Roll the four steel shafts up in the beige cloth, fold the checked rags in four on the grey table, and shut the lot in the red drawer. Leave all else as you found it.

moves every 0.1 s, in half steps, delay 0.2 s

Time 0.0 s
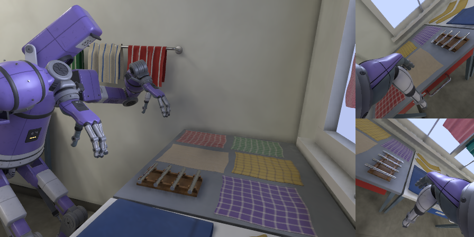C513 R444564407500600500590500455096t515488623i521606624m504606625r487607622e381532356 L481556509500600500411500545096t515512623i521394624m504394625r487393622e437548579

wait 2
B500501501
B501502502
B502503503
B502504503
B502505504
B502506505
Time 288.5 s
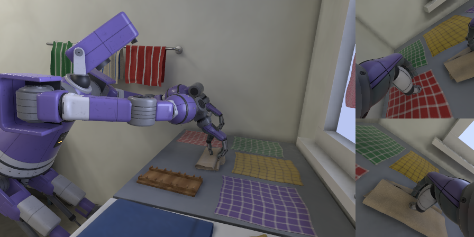C513 R554592486500600507596502472018t515531624i521563625m504563626r488564621e478540434 L557578539500600500401500511030t515476624i521431626m504431625r487431622e468556569

R513500498
R507500498
hold
hold
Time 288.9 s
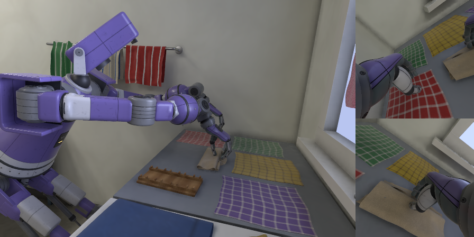C513 R556592485500600507596502472018t515530624i521563625m504563626r488564621e478540436 L557578539500600500401500511030t515476624i521431626m504431625r487431622e468556569

Rt500500501
hold
hold
hold
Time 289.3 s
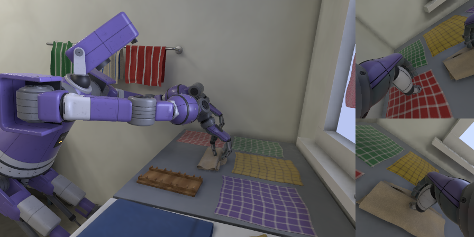C513 R556592485500600507596502472018t515530625i521563625m504563626r488564621e478540436 L557578539500600500401500511030t515476624i521431626m504431625r487431622e468556569

R501498499
R500492500
R499482501500500503500
R494476503501500504500
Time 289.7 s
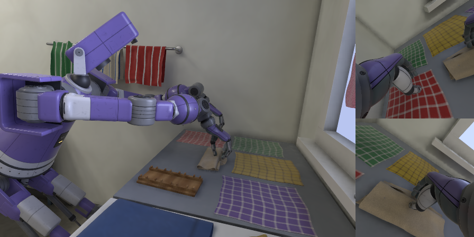C513 R557592485500600507596502472018t515530625i521563625m504563626r488564621e478540436 L557578539500600500401500511030t515476624i521431626m504431625r487431622e468556569

R483478506501500504500
R470482508501500504500
R459490511
R455496512
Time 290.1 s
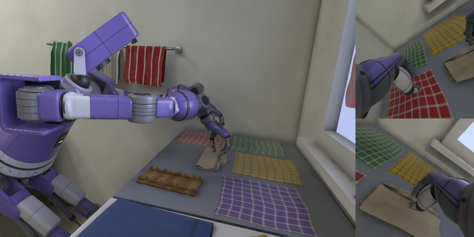C513 R553587486497600508596505472018t515530625i521563625m504563626r488564621e478537434 L557578539500600500401500511030t515476624i521431626m504431625r487431622e468556569

R458500512e504506479
R462500511
R465502511
R469504509
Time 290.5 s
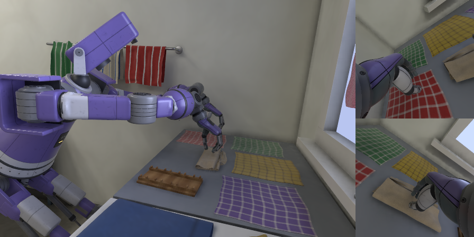C513 R544587489497600508596505472018t515530625i521563625m504563626r488564621e479538429 L557578539500600500401500511030t515476624i521431626m504431625r487431622e468556569

R473508508499500499500
R480514506
R489518503500500497500
R493518502
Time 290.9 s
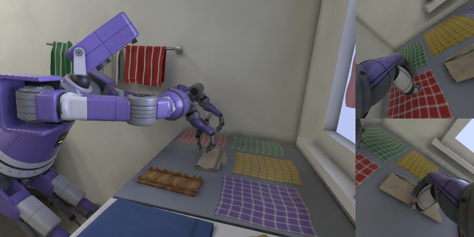C513 R539588490498600508596504472018t515530625i521563625m504563626r488564621e479538427 L557578539500600500401500511030t515476624i521431626m504431625r487431622e468556569

R496514501499500499500
R497512500499500499500
R497508500
R500506500
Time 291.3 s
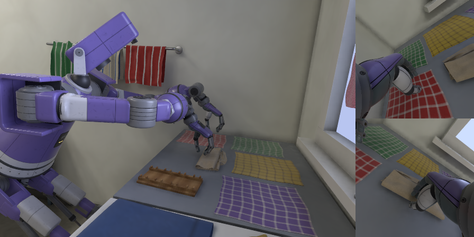C513 R538592491500600507596502472018t515530625i521563625m504563626r488564621e479540427 L557578539500600500401500511030t515476624i521431626m504431625r487431622e468556569

R500504500
hold
hold
Rm500501500
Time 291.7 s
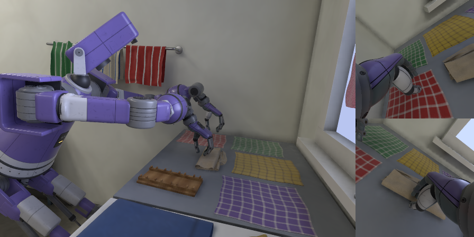C513 R538592491500600507596502472017t515530625i521563625m504563625r488564621e479540426 L557578539500600500401500511030t515476624i521431626m504431625r487431622e468556569

hold
hold
hold
Rm500502500
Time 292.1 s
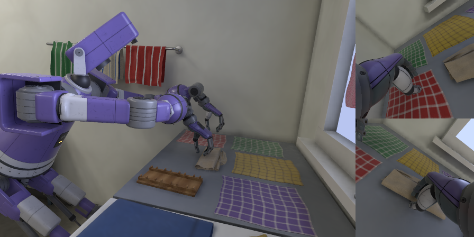C513 R538592491500600507596502472017t515530625i521563625m504563625r488564621e479540426 L557578539500600500401500511030t515476624i521431626m504431625r487431622e468556569

hold
R503502500
R507502498i500502500m499501501
R511500497
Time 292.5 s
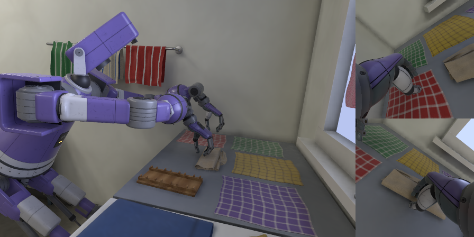C513 R538592491500600507596502472017t515530625i521562625m504564625r488564621e479540426 L557578539500600500401500511030t515476624i521431626m504431625r487431622e468556569

R515502495
R520502494i500502501
R524502493i500500501m500502502
R527502492i500499500m500503502
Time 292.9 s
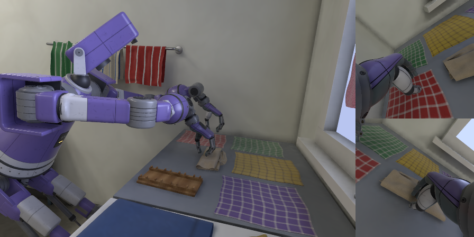C513 R541592490500600507596502472017t515530625i521564625m503562624r488564621e479540427 L557578539500600500401500511030t515476624i521431626m504431625r487431622e468556569

R528502494500498497500
R528502494
R530502492m501503501
R528502491500498500500
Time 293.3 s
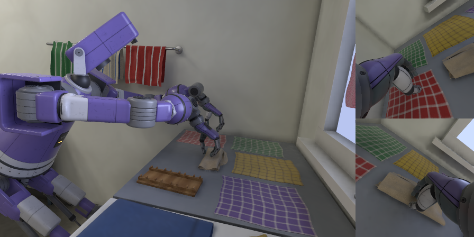C513 R546592488501600507596501473017t515530625i521563625m504562625r488564621e479540429 L557578539500600500401500511030t515476624i521431626m504431625r487431622e468556569

R527500492500498497500
R527502492500498497500
R528502494500498497500t500500499
R530504492m499500500
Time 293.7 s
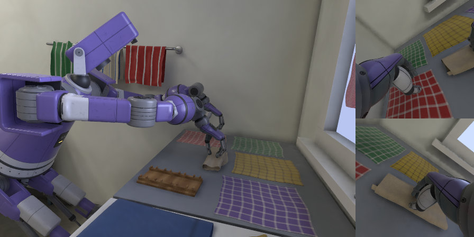C513 R552592486502600507597500474018t515530625i521563625m505564626r488564621e478540431 L557578539500600500401500511030t515476624i521431626m504431625r487431622e468556569

R528502491500498497500
R524502493
R521502495500498497500
R514502497
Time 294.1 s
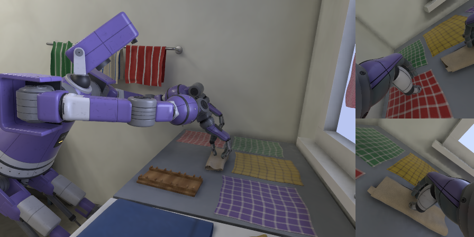C513 R557592485503600507597499475018t515530624i521563625m504563625r488564621e478541434 L557578539500600500401500511030t515476624i521431626m504431625r487431622e468556569

R510502498
R506500500
Rt500500501
hold
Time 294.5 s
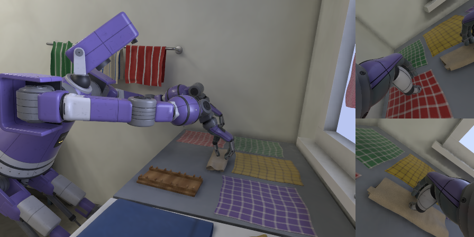C513 R560592484503600507597499475018t515530624i521563625m504564626r488564621e478541436 L557578539500600500401500511030t515476624i521431626m504431625r487431622e468556569

hold
R499494499t500498500i500502500m500502500r500502500 L497502500t500502500i500498500m500498500r500498500
R499488499499500501500t500492500i500508500m500507500r500508500 L493504499500502500500t500507500i500492500m500492500r500492500
R494476497t500486500i500513500m500512500r500511500 L487506499500506500500t500513500i500487500m500487500r501488500
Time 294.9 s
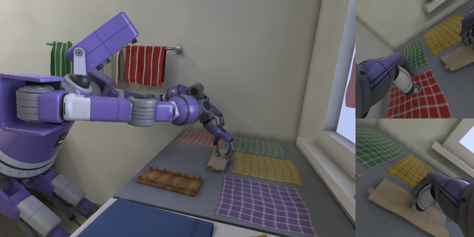C513 R560592484503600507597498475019t515530625i521564625m504564626r488564621e478541436 L557578539500600500401500511030t515476624i521431626m504431625r487430622e468556569

R490464496497498503500t500484500i500516500m500514500r500512501 L482508499500508500500t500516500i500484500m500484500r501484500
R481458482m500511500r500511500 L479510499500508500500t500518500i500483500m500483500r500484500
R471460469497498503500 L476512496500508500500t500518500i500483500m500483500r500484500
R461468451 L474512498500508500500t500517499i500486500m500483500r500485500
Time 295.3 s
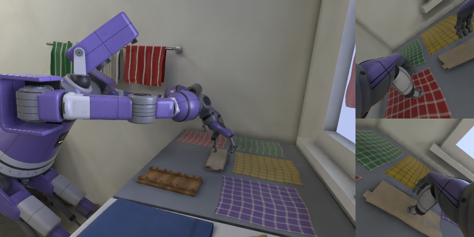C513 R558585483502600505597499476051t515514625i521580625m504579626r488578622e478537432 L553580538501600500401500516065t515493625i521412626m504413625r488413622e465557571

R455472443497498503500 L473514499499508501500t500511499
R452478437496496501500 L476516502499506501500i500495499r500493500
R451478436496496501500 L476518502500506500500
R452482437 L477516500500506500500
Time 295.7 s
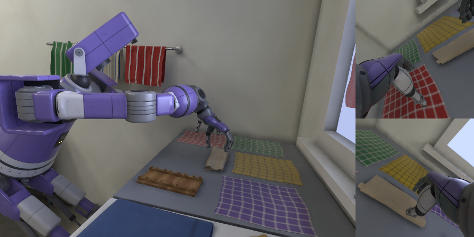C513 R549579472502600503598499478055t515512625i521582625m504581626r488582621e479533414 L548583538500600500402500521096t515510624i521398625m503396625r488397622e460558575

R452480437497498503500 L476514499500506500500
R452480437496496504500 L476516499500506500500
R451482436 L477518500500506500500
R452490437499498501500 L482522502
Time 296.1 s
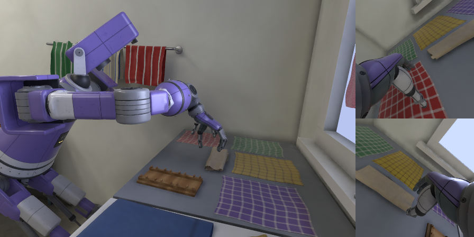C513 R539575459501600501598499480055t515512625i521582625m504581626r488582621e476530398 L543586538501600500403501525096t515510624i521396625m503396625r488396622e456558578

R449494434 L483524500500504503500
R448496436 L486524500
R449498437 L490524499500502500500
R449500437 L494522500
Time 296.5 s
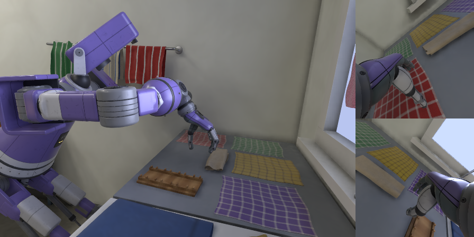C513 R528573446501600500598499481055t515512625i521582625m504581626r488582621e469529383 L540591538500600500404500528096t515510624i521396625m503396625r488396622e452558580

R451502436 L497520500
R452500440 L497516500
R457500444 L497514500
R462500453499500501500 L499510501
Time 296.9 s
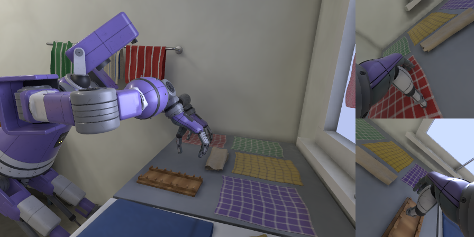C513 R518573433501600500598499481055t515512625i521582625m504581626r488582621e460530370 L539595538500600500404500528096t515510624i521396625m503396625r488396622e451559581

R471500464 L500506500
R481500476 Lm501500500
R487500485
hold
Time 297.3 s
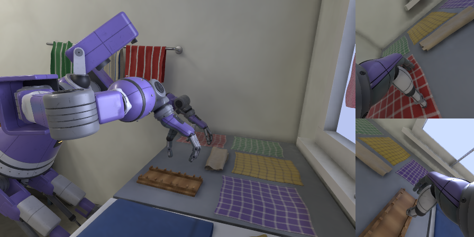C513 R512573425501600500598499481055t515512625i521582625m504581626r488582621e453530362 L539596538501600500404501528096t515510624i521396625m504396625r488396622e450559581

hold
R500502500
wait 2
L496504499
L491504497m500501501
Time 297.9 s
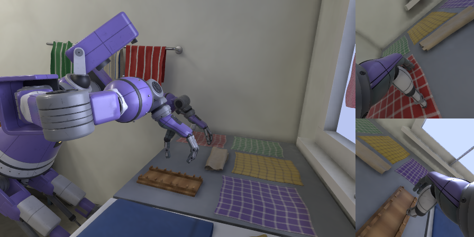C513 R511573424500600500598500481055t515512625i521582625m504581626r488582621e452530361 L539596538501600500404501528096t515510624i521396625m504395625r488396622e450559581

L486504497m500501501
L479504496t500501500
L470504493
L463504492m500503501
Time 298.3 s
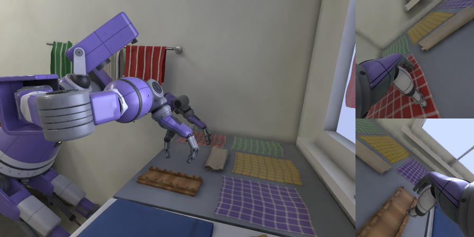C513 R511573424500600500598500481055t515512625i521582625m504581626r488582621e452530361 L536596538501600500404501528096t515510624i521396625m504394625r488396622e449559582

L456504491
L452504490m500504501
L454504481
L458504471
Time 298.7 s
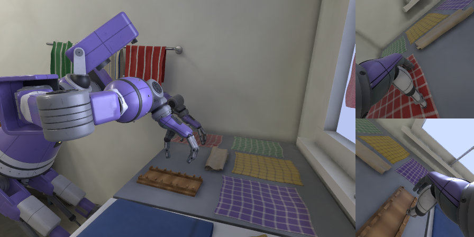C513 R511573424500600500598500481055t515512625i521582625m504581626r488582621e452530361 L528596536502600500404501528096t515511623i521396625m504394625r488396622e443555586

L470504460m500504500
L479504452e513512493
L484504448m501503500e522518485
L484504445e524522484
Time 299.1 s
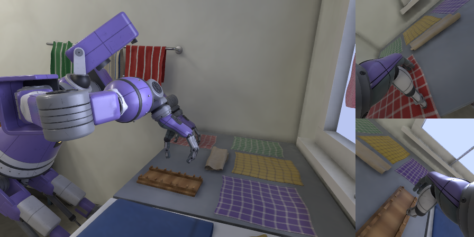C513 R511573424500600500598500481055t515512625i521582625m504581626r488582621e452530361 L522596529501600500404501528096t515511623i521396625m503397625r488396622e442555586

L484504448m501500501
L484504448
L485504447
L485504447m501500500
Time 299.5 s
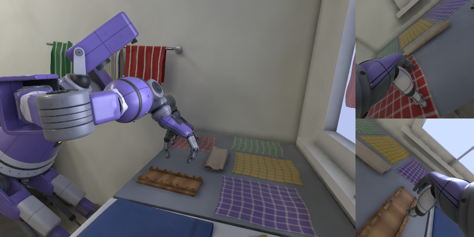C513 R511573424500600500598500481055t515512625i521582625m504581626r488582621e452530361 L519596519501600500404501528096t515511623i521396625m504396625r488396622e447559583

L485504447
L484504445
L484504445
L484504448t500499500
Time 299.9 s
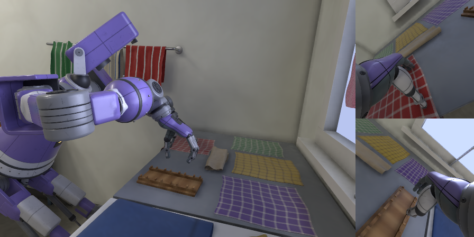C513 R511573424500600500598500481055t515512625i521582625m504581626r488582621e452530361 L516596508501600500404501528096t515511623i521396625m504396625r488396622e453565577

L485504447
L485504447
L484504445
L484504445e532516461
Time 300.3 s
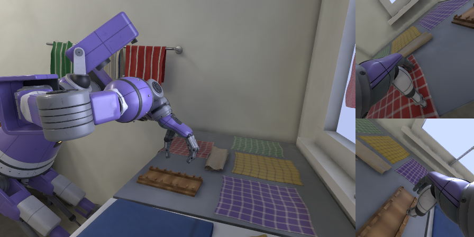C513 R511573424500600500598500481055t515512625i521582625m504581626r488582621e452530361 L513596497501600500404501528096t515510623i521396625m504395625r488396622e459570570

L485504447
L485504449
L486504454m501502501
L487504459
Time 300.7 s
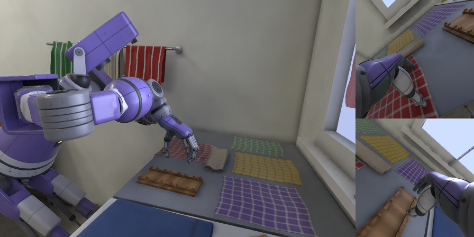C513 R511573424500600500598500481055t515512625i521582625m504581626r488582621e452530361 L509596487501600500404501528096t515510623i521396625m504395625r488396622e465573562

L489504465
L491504472
L494504480
L496504487m500502501
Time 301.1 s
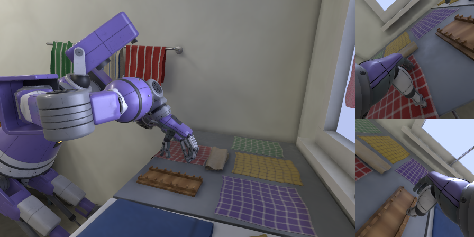C513 R511573424500600500598500481055t515512625i521582625m504581626r488582621e452530361 L507596480501600500404501528096t515510623i521396625m504396625r488396622e468576556

hold
L499504496
hold
hold
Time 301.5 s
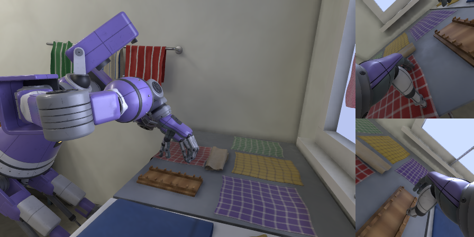C513 R511573424500600500598500481055t515512625i521582625m504581626r488582621e452530361 L507596478501600500404501528096t515510623i521396625m504396626r488396622e469576554

hold
Lm501501500
Lt500494501i500502501m501503500r500502500
L500500500t500488501i500508501m500508500r500507500
R499500504 L499494501t500485501i500512500m500512500r500511500
R496502507 L500486503t500487500i500511500m500512500r500511500
R493504513500502500500 L501476504t500489500i500509500m500512500r500511500
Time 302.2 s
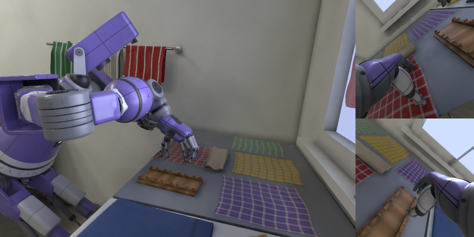C513 R511573424500600500598500481055t515512625i521582625m504581626r488582621e452530361 L507595478501600500404501528086t515502624i521402626m504401625r488400622e469576554

R493508521 L504468513t500494500i500510500m500511500r500511500
R492510531500504500500 L507466521t500492500i500503500m500501500r500506500
R491510547 L512474537t501481498i500508500m500502500r500504500
R493512560500502500500 L514482546t500499500i500502500m500503500
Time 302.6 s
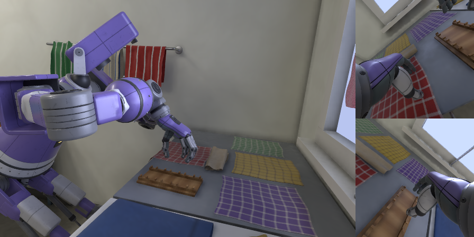C513 R510574428500600500598500480055t515512625i521582625m504581626r488582621e455531364 L507590480500600500404500528059t515489624i521416626m504416625r488415622e470573555

R493514568500502500500 L516488555t500496499i500505499m500506499
R491514569 L518490559t500510501i500499500m500502500e471474553
R493512568500502500500 L518490559500498500500i500499500
R494512567500504500500 L518490556
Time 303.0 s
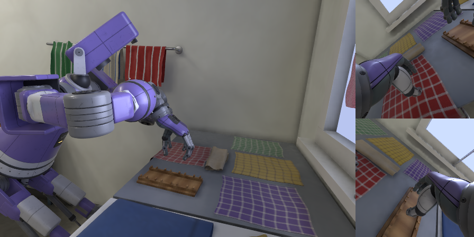C513 R508577440500600500597500478055t515512625i521582625m504581626r488582621e464531374 L510587490500600500404500528047t515482624i521420625m504419625r488417622e466569564

R495514565 L518494553t500502500
R498518562500502500500 L515500553
R500518558 L514504549
R501518554 L514506546
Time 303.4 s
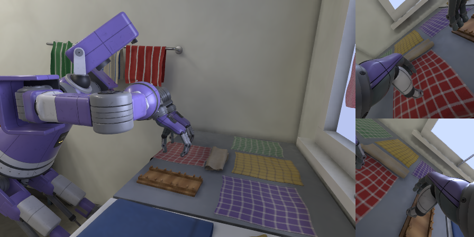C513 R507580454500600500597500476055t515512625i521582625m504581626r488582621e471532386 L514585501500600500404500527055t515488625i521419626m504418625r488417622e460565572

R502520549500502500500 L515508545
R504520545 L512510542
R504518545 L511510541
R502516544 L511508538
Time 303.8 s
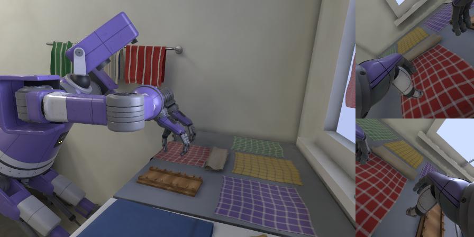C513 R507584464500600500597500474055t515512625i521582625m504581626r488582621e475534397 L517586510500600500404500527055t515488625i521419626m504418625r488417622e454562578

R504514540 L511506535
R503514537500502500500 L509508531
R502514532 L509508528
R502516530 L509510525
